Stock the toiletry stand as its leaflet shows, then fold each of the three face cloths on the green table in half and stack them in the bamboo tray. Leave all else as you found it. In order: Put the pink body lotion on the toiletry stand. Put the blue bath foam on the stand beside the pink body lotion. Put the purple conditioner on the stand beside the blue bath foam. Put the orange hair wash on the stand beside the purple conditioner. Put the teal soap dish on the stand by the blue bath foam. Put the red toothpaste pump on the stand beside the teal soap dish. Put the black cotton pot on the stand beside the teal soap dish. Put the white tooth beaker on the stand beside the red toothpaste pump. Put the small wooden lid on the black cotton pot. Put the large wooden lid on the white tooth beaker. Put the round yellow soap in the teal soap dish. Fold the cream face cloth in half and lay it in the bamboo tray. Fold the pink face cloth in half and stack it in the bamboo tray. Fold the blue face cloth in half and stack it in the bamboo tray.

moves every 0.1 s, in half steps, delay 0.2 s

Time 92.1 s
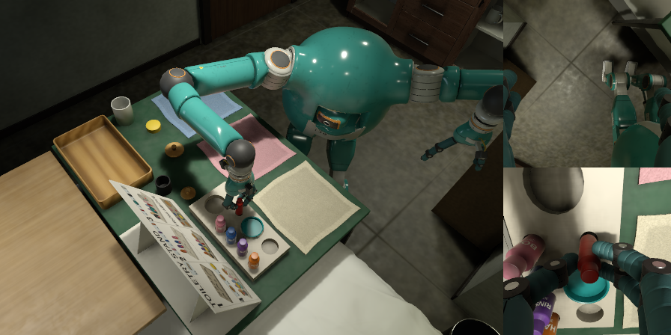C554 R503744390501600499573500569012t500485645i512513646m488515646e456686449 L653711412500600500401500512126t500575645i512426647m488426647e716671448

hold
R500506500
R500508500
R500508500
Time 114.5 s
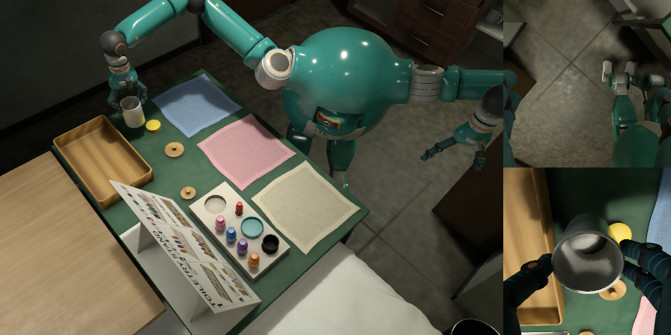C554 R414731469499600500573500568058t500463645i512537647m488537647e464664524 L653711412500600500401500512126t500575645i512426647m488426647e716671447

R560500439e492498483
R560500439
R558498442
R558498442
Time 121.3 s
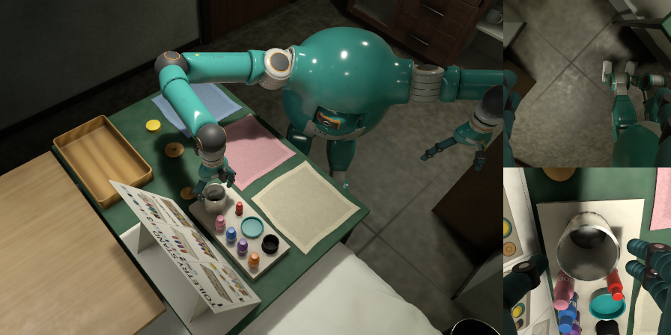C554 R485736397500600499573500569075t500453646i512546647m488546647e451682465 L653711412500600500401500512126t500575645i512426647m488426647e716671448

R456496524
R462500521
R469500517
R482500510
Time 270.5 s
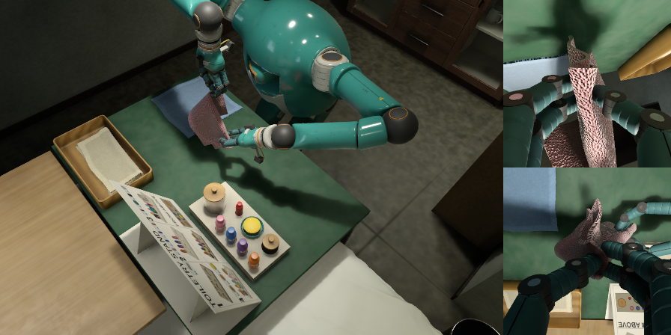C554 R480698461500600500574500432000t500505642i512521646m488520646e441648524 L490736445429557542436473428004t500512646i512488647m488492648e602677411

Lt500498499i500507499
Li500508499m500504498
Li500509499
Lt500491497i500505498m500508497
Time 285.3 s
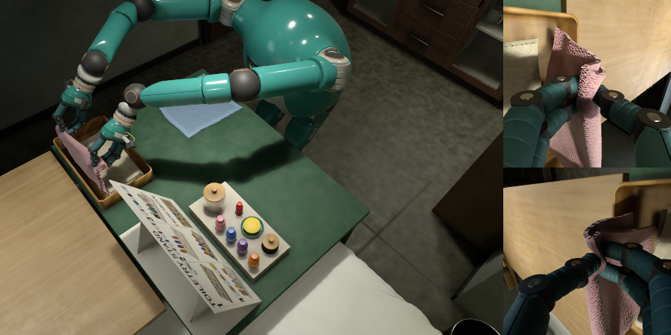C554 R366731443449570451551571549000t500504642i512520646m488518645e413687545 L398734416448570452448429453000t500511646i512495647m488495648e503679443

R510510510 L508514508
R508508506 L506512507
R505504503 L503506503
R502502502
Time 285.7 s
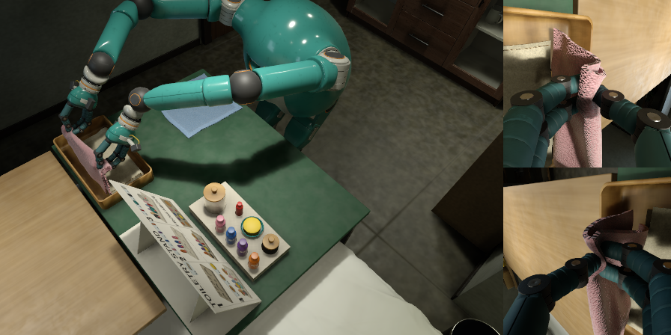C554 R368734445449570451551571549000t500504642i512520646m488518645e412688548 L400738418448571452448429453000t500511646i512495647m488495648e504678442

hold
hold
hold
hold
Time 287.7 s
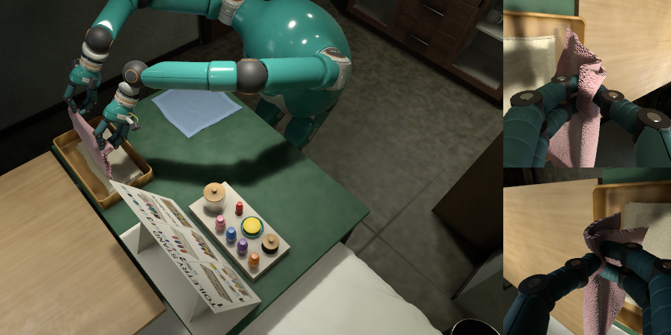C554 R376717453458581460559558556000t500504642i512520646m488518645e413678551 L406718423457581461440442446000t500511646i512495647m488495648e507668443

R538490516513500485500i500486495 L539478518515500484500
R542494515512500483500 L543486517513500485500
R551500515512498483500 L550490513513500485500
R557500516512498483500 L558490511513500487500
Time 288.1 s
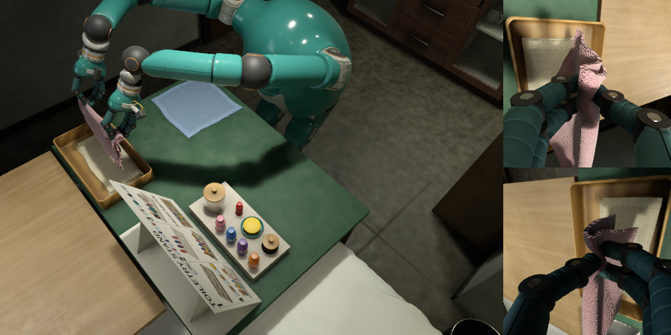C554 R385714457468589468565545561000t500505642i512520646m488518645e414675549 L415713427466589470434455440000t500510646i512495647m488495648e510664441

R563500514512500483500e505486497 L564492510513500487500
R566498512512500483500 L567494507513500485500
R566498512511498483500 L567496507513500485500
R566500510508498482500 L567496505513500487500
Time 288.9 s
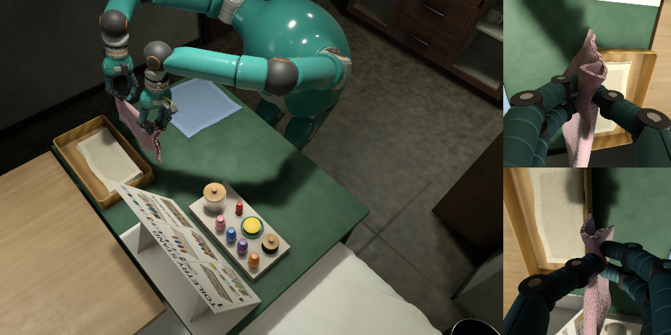C554 R413714462492598481572519567000t500505642i512520646m488518646e416672547 L443710431485598487427480435000t500510646i512495647m488495648e526657428

R548504493494500481500 L539488508510500490500
R545508492492500481500 L535484508508500492500
R543514490489498480500 L534482507506500492500
R545520490488496476500 L532478507506500492500
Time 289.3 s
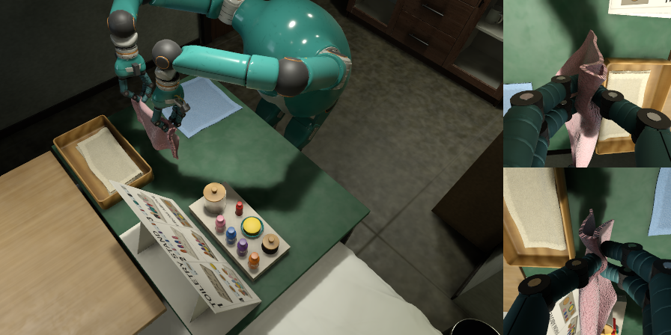C554 R424715461505597477574512566000t500505642i512520646m488518646e415674548 L452707433492599493426489434000t500510646i512495647m488495648e531654426

R543528490486496474500 L530478507506500492500
R541530489484496475500 L528478506506500492500
R539530489484496475500 L524478507506500492500
R537530490484496475500e490532519 L520478506505500495500
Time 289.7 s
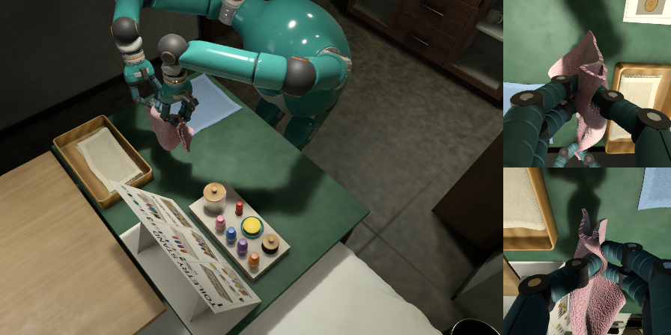C554 R434720459522592468574506567000t500505642i512520646m488519646e413680551 L459703434497600497426496433000t500510646i512495647m488495648e535652425

R533530490484498477500m500487495 L515484503503500497500
R528528489485498479500 L511488502502500498500
R526528486485498481500 L504494501
R525528484485498481500 L500494502
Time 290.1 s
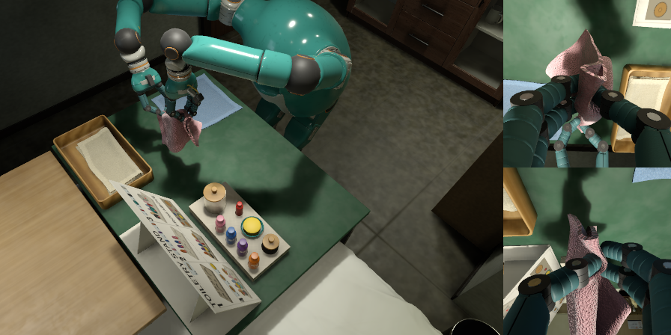C554 R441726456538583459573501569000t500505642i512520645m488519646e411687554 L463699435500600500426499433000t500510646i512495647m488495648e536651425

R522530481486498483500 L500496502
R520532479484500483500
R517532478482500484500 L502498502
R516530478482500486500
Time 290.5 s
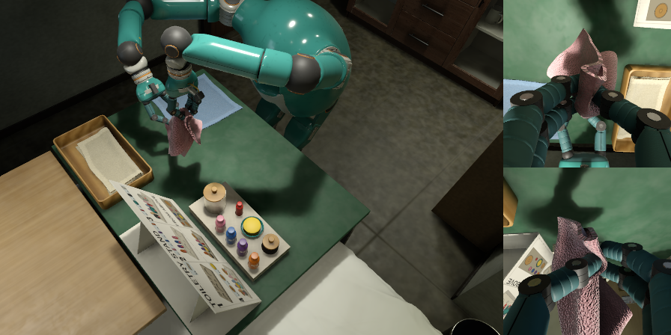C554 R447732452548572451572499569000t500505642i512520645m488519646e410696555 L463698435500600500426500433000t500510646i512495647m488495648e536651425

R514526478485500489500 L500496500
R510524481488500491500
R507518486492502492500
R505514493495502495500
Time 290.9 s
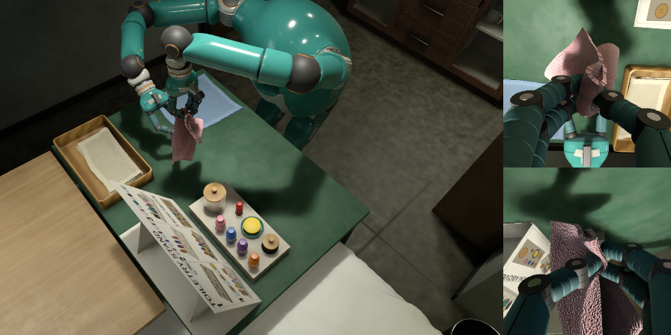C554 R450737447555562443572500569000t500505642i512520645m488519646e410704555 L463698435500600500426500433000t500510646i512495647m488495648e536650425

R502508498
R500506500
hold
hold
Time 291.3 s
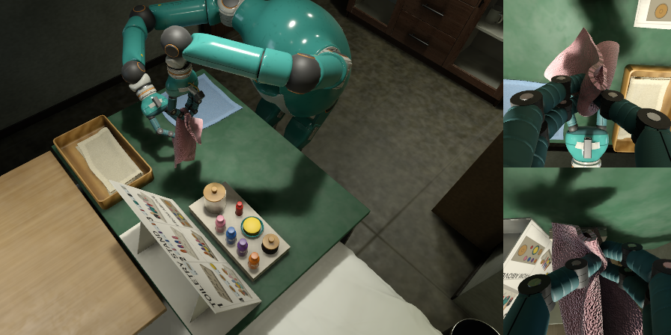C554 R451738446556558441573500569000t500505642i512520645m488519646e410706555 L463698435500600500426500433000t500510646i512495647m488495648e536651425

hold
hold
hold
Ri500486496
Rt500503497i500493498m500494497
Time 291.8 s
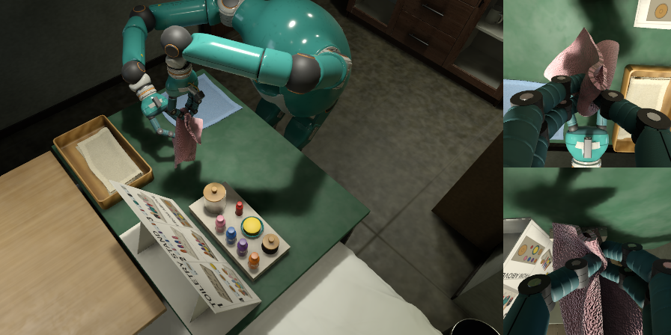C554 R451738446556558441573500569000t500505642i512520645m488519646e410706555 L463698435500600500426500433000t500510646i512495647m488495648e536651425

Rt500475505i500510502m500511501
Rt500454504i500525501m500526501
Rt500450503i500529501m500529501
Rt500466499i500520500
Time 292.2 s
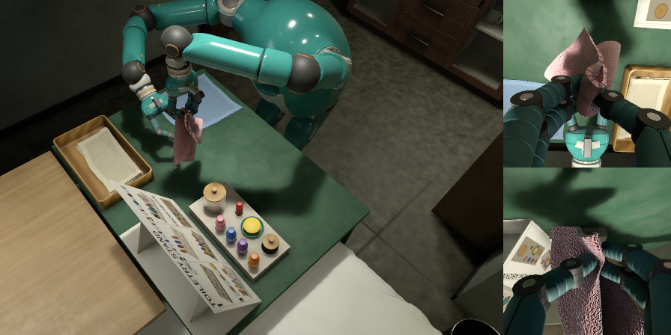C554 R450739446556559441573500569026t500484646i512528647m488528647e410706555 L463697435500600500426500433000t500510646i512495647m488495648e536650426

Rm500509499
Rt500495499
Rm500501500
hold
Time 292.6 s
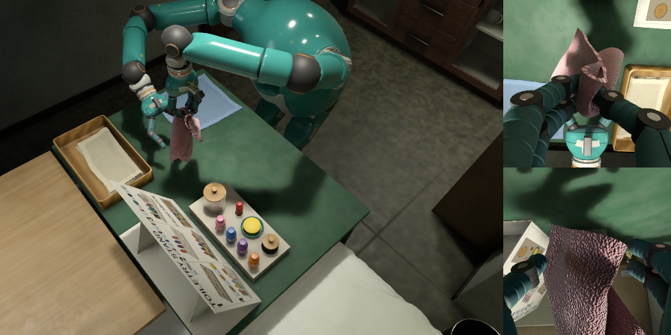C554 R450738446556559441573500569079t500451646i512547647m488547646e410706555 L463697435500600500426500433000t500510646i512495647m488495648e536650425

hold
hold
hold
hold
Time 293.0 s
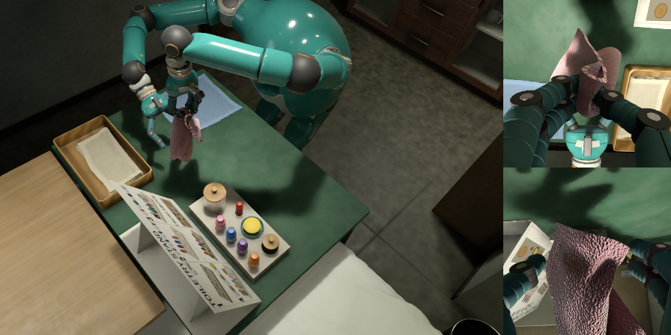C554 R450738446556559441573500569080t500451645i512548647m488548646e410706555 L463697435500600500426500433000t500510646i512495647m488495648e536650425

hold
hold
hold
hold
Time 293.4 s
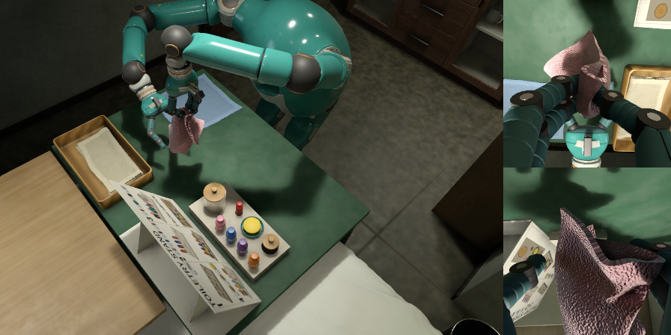C554 R450738446556559441573500569080t500451645i512548647m488548646e410706555 L463698435500600500426500433000t500510646i512495647m488495648e536650425

hold
hold
hold
hold
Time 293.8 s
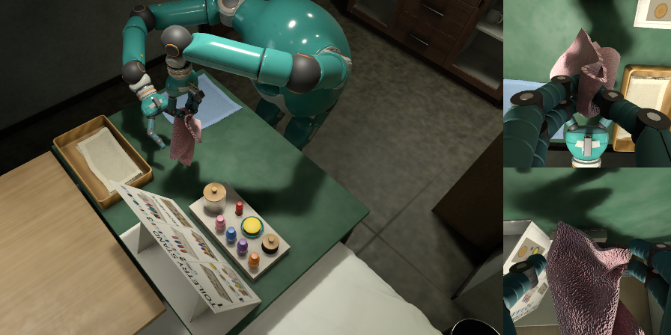C554 R450738446556559441573500569080t500451645i512548647m488548646e410706555 L463698435500600500426500433000t500510646i512495647m488495648e536650425

hold
hold
hold
hold
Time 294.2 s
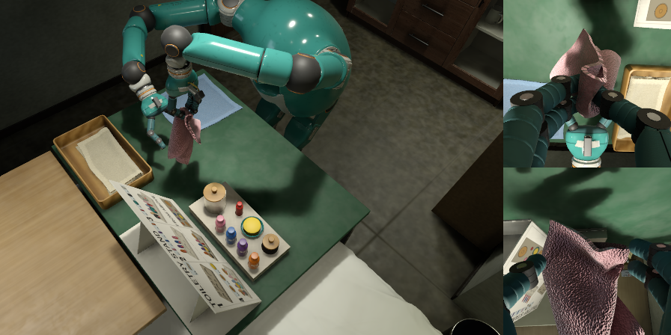C554 R450738446556559441573500569080t500451645i512548647m488548646e410706555 L463698435500600500426500433000t500510646i512495647m488495648e536650425

hold
hold
hold
hold
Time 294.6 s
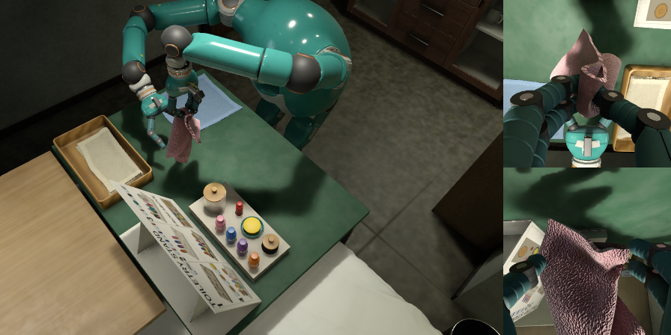C554 R450738446556559441573500569080t500451645i512548647m488548646e410706555 L463697435500600500426500433000t500510646i512495647m488495648e536650425

hold
hold
hold
hold
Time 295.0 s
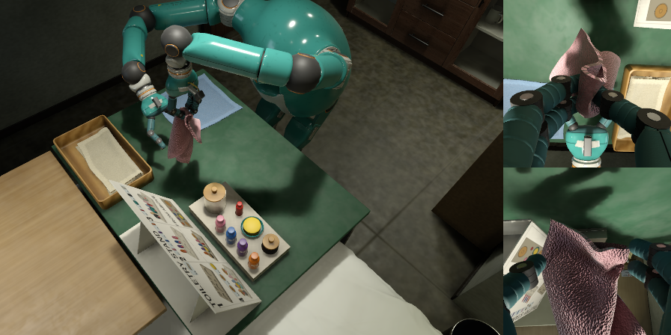C554 R450738446556559441573500569080t500451645i512548647m488548647e410706555 L463697435500600500426500433000t500510646i512495647m488495648e536650425

hold
hold
hold
R495494505
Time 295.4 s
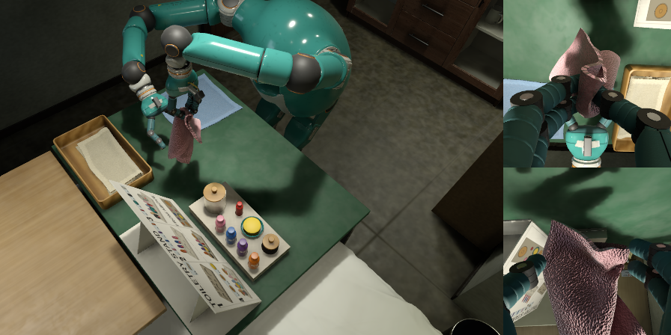C554 R450738446556559441573500569080t500451645i512548647m488548647e410706555 L463697435500600500426500433000t500510646i512495647m488495648e536650425

R489488513
R484482520 L500498502500498500500
R481478525 L500498502500496500500
R478474528 L500500500500494500500
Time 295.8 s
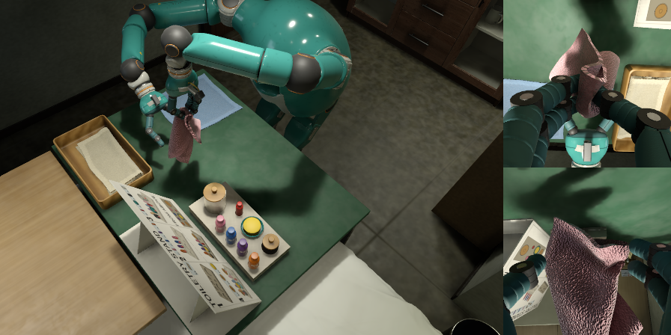C554 R448736448555559441573500569080t500451645i512548647m488548647e410705558 L463697435500600500426500433000t500510646i512495647m488495648e536650425

R476472528 L502500500500492500500
R479474525 L500500500500488500500
R482478520 L500500500500488500500
R485486516 L500500500500486500500
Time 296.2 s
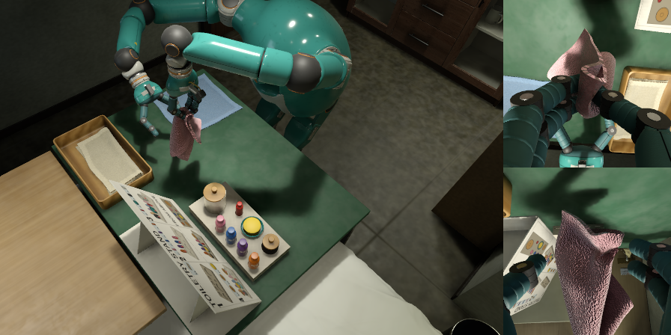C554 R443731454555559441573500569080t500451645i512548647m488548646e409702563 L463697435500600500430500428000t500510646i512495647m488495648e537650426

R488488511 L500500500500484500500
R495494507 L500498500500482500500
R498498502 L500498500500480500500
L500500500500478500500
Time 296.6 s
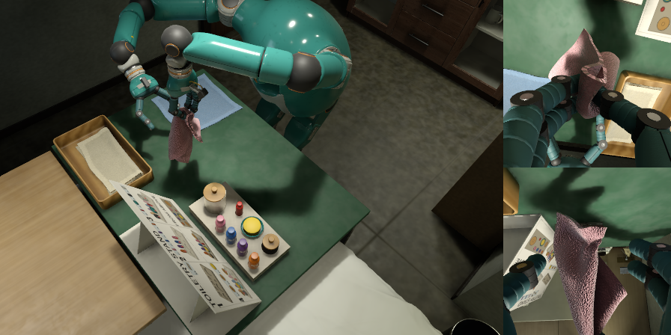C554 R441728457555559441573500569080t500451645i512548647m488548647e409701566 L463697435500600500439500421000t500510646i512495647m488495648e537650426

L500500500502476500500
L502500500502476500500
L502500500500474500500
L500500500500472500500
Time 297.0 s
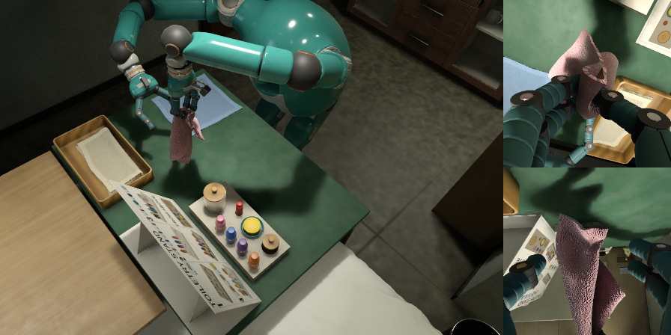C554 R441728457555559441573500569080t500451645i512548647m488548647e409701566 L463697435500600500454500411000t500510646i512495647m488495648e537649426

L500500500500470500500
L500500500500468500500
L500498500500470500500
L500498500500472500500
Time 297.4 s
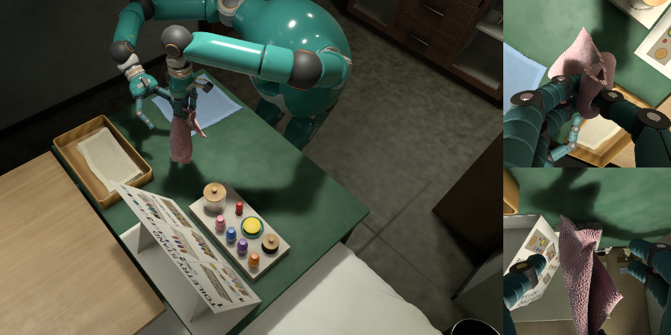C554 R441728457555559441573500569080t500451645i512548647m488548646e409701566 L463697435500600500474500403000t500510646i512495647m488495648e537648427

L500500500500472500500
L502500500500474500500e504490507
L502500500500476500500
L500498502500478500500
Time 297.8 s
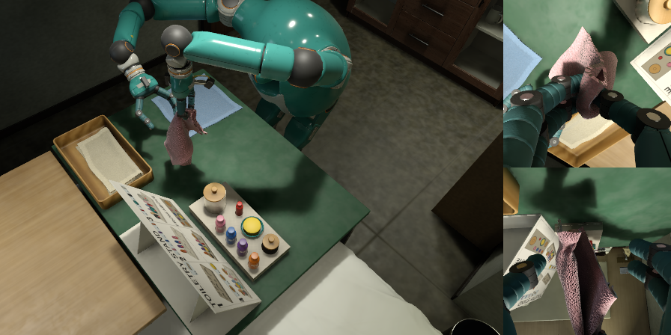C554 R441728457556559441573500569080t500451645i512548647m488548647e409701566 L463697435500600500495500400000t500510646i512495647m488495648e537647428

L500500500500478500500
L500500500500480500500
L500500500500484500500
L500500500500486500500
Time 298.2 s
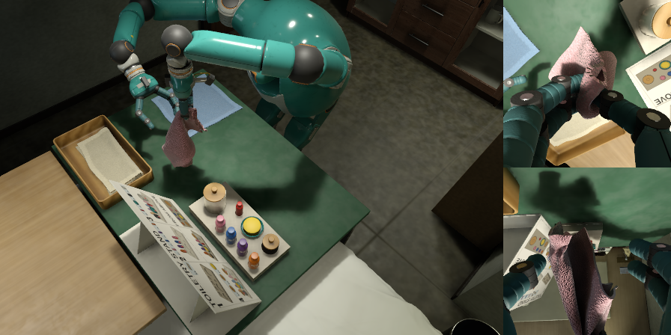C554 R441728457555559441573500569080t500451645i512548647m488548647e409701566 L463697435500600500511500401000t500510646i512495647m488495648e538646429

L500500500500486502500
L500500500500488502500
L502498500500492500500
L500498500500494500500
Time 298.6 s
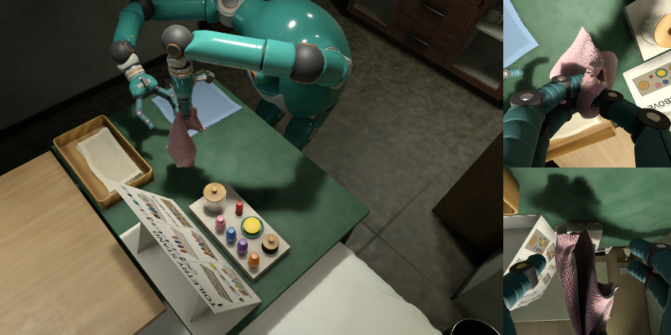C554 R441728457555559441573500569080t500451645i512548647m488548647e409701566 L463697435500600500521500402000t500510646i512495647m488495648e538645429

L500500500500494500500
hold
L500500500
hold
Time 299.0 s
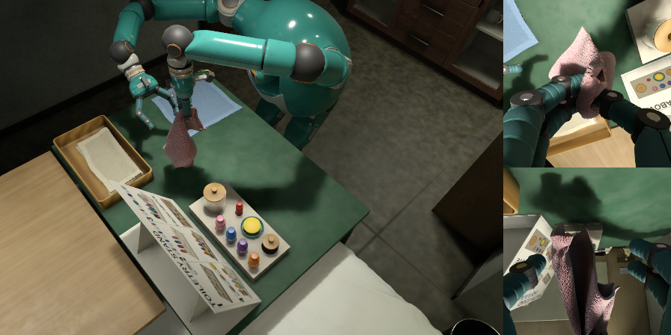C554 R441728457555559441573500569080t500451645i512548647m488548647e409701566 L464697435500600500524500403000t500510646i512495647m488495648e538645429

hold
hold
hold
hold
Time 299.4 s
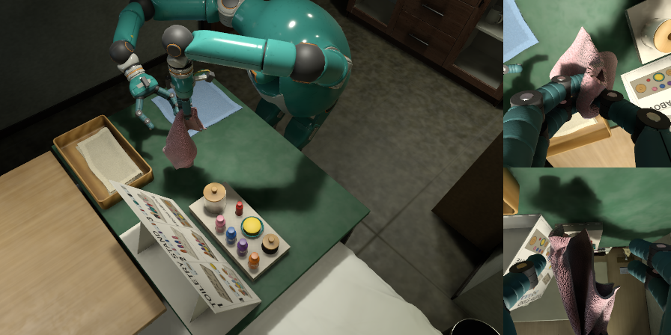C554 R441728457555559441573500569080t500451645i512548647m488548647e409701566 L464697435500600500524500403000t500510646i512495647m488495648e538645429

hold
hold
hold
hold
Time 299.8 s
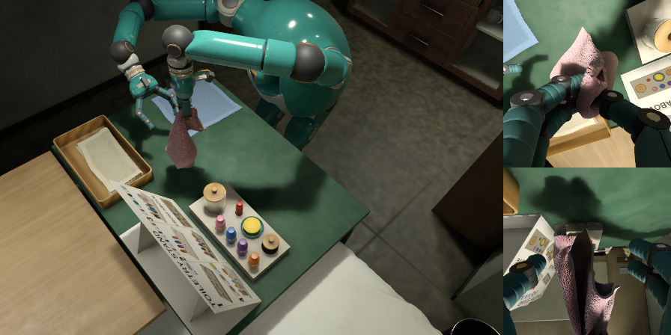C554 R441728457555559441573500569080t500451645i512548647m488548646e409701566 L463697435500600500524500403000t500510646i512495647m488495648e538645429

hold
hold
hold
hold
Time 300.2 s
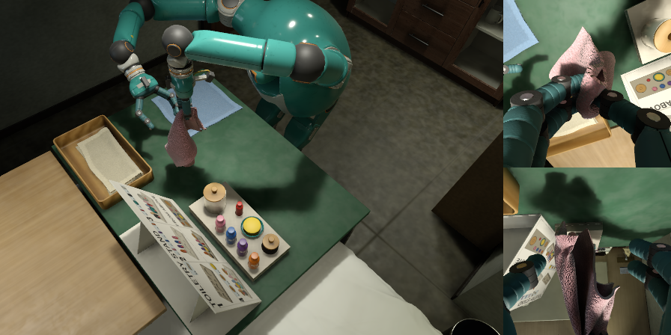C554 R441728457555559441573500569080t500451645i512548647m488548647e409701566 L463697435500600500524500403000t500510646i512495647m488495648e538645429

hold
hold
hold
hold
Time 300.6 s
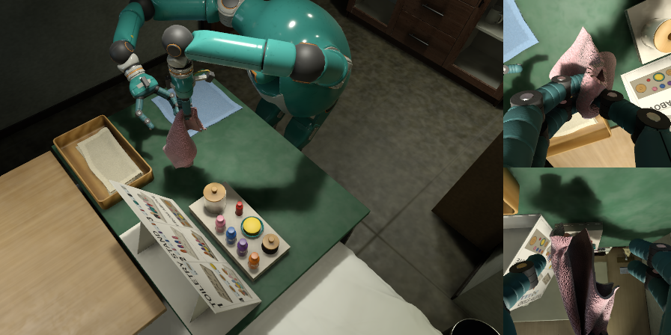C554 R441728457555559441573500569080t500451645i512548647m488548647e409701566 L463697435500600500524500403000t500510646i512495647m488495648e538645429

hold
hold
hold
hold
